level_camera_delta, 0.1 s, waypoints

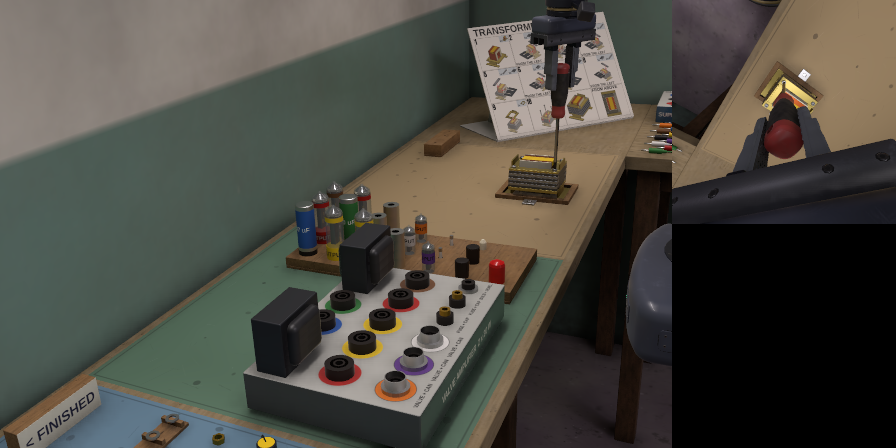R 397 295 1384, -2 100 2, -90 -1 -43, 32. Base. Camera 1329, -2 37 93, 100 7 0

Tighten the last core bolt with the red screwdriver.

R500496502501419500492 B500501500
